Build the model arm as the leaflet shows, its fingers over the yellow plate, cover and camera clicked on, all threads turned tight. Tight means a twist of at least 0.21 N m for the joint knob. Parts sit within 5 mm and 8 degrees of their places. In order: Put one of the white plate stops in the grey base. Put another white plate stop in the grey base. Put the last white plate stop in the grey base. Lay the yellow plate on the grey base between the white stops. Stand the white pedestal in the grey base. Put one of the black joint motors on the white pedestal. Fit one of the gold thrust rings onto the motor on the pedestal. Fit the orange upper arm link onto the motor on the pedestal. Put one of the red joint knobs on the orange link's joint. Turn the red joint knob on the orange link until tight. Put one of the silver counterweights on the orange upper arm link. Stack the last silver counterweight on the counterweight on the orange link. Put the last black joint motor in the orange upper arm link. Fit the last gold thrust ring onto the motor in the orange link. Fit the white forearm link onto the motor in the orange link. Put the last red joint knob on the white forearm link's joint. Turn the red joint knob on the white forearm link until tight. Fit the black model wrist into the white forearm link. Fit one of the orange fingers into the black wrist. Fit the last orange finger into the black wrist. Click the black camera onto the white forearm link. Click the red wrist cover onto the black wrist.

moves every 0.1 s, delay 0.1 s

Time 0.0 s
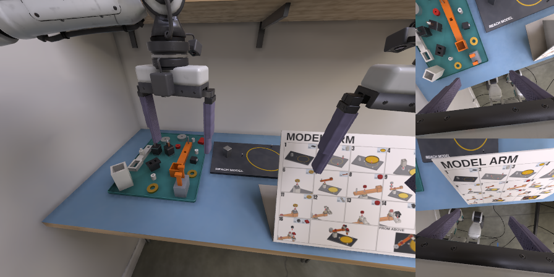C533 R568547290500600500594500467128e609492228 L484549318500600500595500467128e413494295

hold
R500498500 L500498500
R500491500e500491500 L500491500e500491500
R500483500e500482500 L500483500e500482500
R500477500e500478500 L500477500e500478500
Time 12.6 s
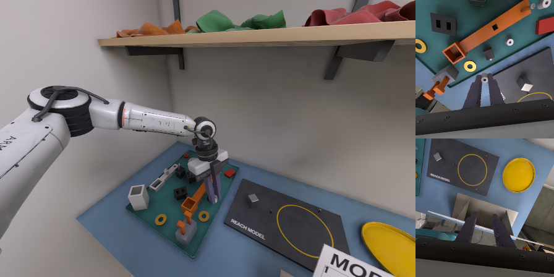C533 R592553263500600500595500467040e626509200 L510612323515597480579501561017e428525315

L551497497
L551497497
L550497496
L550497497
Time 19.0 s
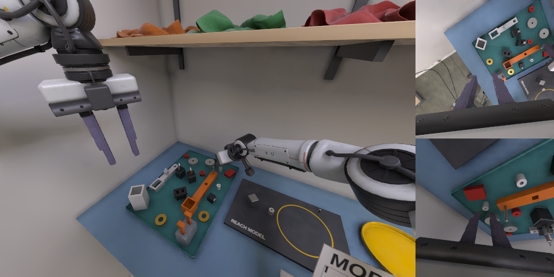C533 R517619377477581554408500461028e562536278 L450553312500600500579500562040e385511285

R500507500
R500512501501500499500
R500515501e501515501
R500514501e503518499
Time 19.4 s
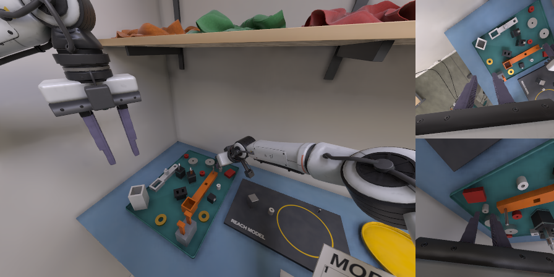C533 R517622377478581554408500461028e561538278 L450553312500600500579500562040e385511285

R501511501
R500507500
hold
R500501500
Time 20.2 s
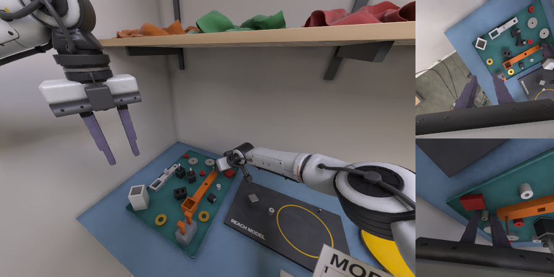C533 R517628377477581554408501461028e562544278 L450553312500600500579500562040e385511285

hold
hold
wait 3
R500488500e506494499
R502477499e512486498
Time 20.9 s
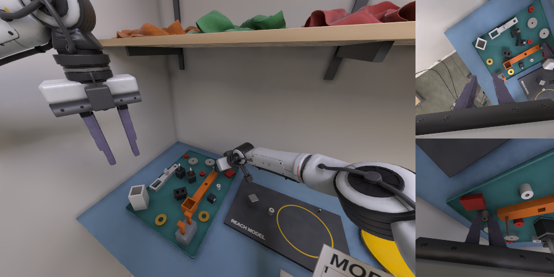C533 R517628377477581554408501461016e562544278 L450553312500600500579500562040e385511285

R510473494e520480498
R519475488e529473494
R531483480
R540491474
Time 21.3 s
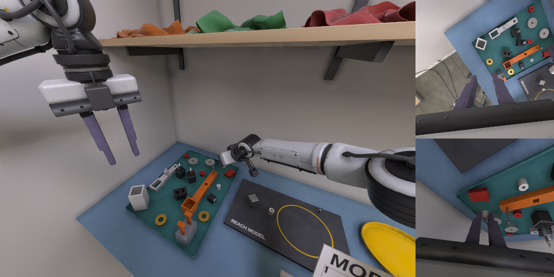C533 R523616373478581555408501461016e575532275 L450554312500600500579500562040e385511285

R544496471
R545499471
R546501471e545494475
R546501471e548504471
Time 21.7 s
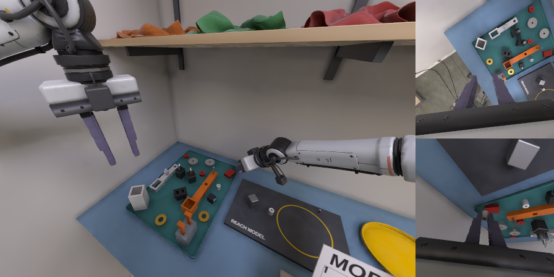C533 R540614362477580555408501461016e589525268 L450554312500600500579500562040e385511285

R546501471e546508468
R546502471e539503467
R545501471e535502465
R544500471e536510460
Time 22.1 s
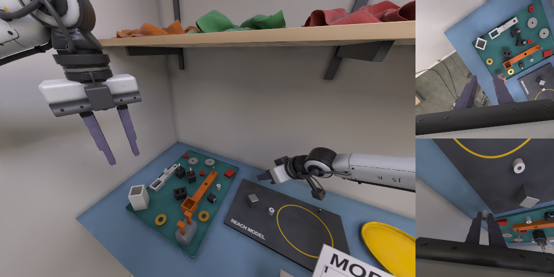C533 R560614349477581555408501461016e609526254 L450553312500600500579500562040e385511285

R545501471
R546501472
R545500472
R545501472
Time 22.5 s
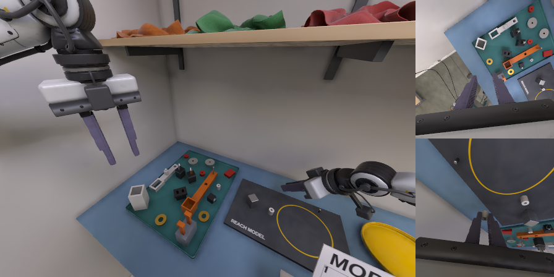C533 R583614335477581555408501461016e625531231 L450553312500600500579500562040e385511285

R544504472
R541507474
R530511481
R518513489
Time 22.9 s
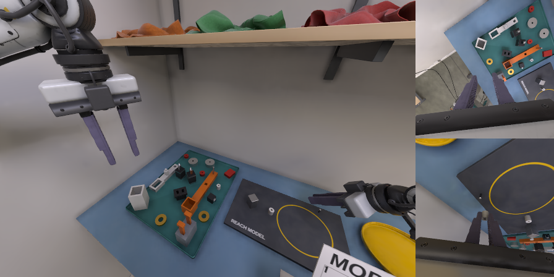C533 R602616323477581555408501461016e631535216 L450553312500600500579500562040e385511285

R508509496
R502503499
hold
hold
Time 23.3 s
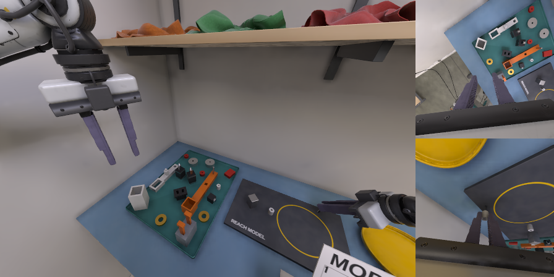C533 R605619321477581554408501461016e631536215 L450553312500600500579500562040e385511285

R500501501499500501500
R500502501
R500503500
R500504500
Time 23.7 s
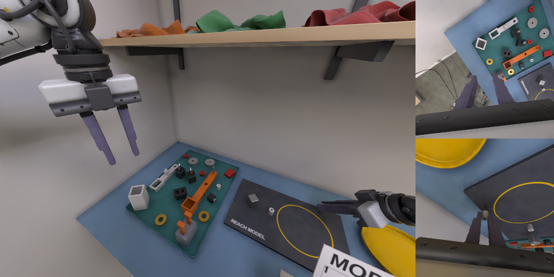C533 R605620321477581554408500461016e631537216 L450553312500600500579500562040e385511285

R500505500e499497503
R500506500e499498504
R500507500
R500507500
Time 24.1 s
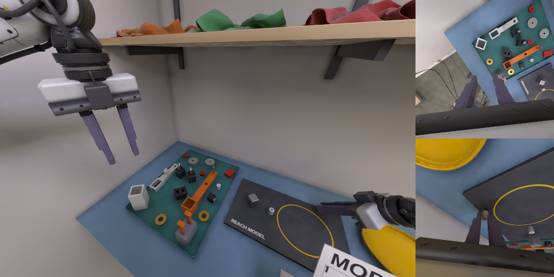C533 R605622321477581554408500461016e631536217 L450553312500600500579500562040e385511285

R501507500
R500506500
R500504500
hold
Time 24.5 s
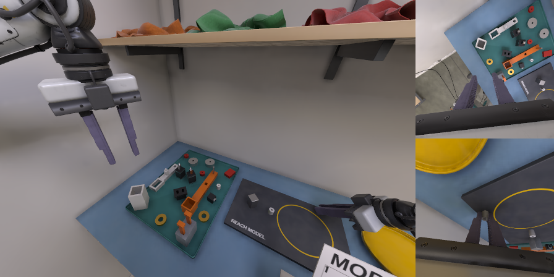C533 R605625321477581554408500461016e631537218 L450553312500600500579500562040e385511285

hold
R500500500500500500510
hold
hold
hold
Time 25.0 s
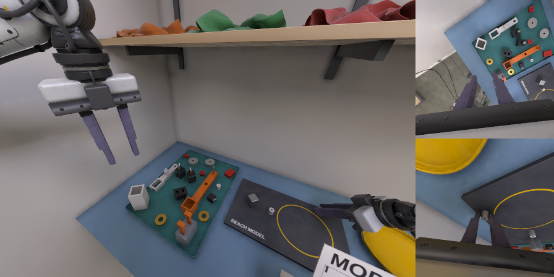C533 R605625321477581554408500461026e631537218 L450553312500600500579500562040e385511285

R500498500
R500488500
R500476501
R495471503499499500500
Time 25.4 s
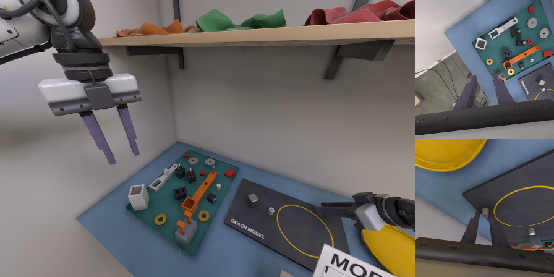C533 R605621321477581554408500461026e631537217 L450553312500600500579500562040e385511285

R489472508498499499506
R478480518496498498500
R467489526495496498500
R460497530495496498500e481488547
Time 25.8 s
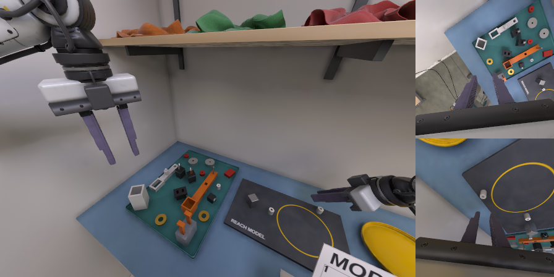C533 R595611329477584549410500457031e628531226 L450553312500600500579500562040e385511285

R457501530495497497500
R456502529495496497500
R454504526495496497500
R453504523496496497500
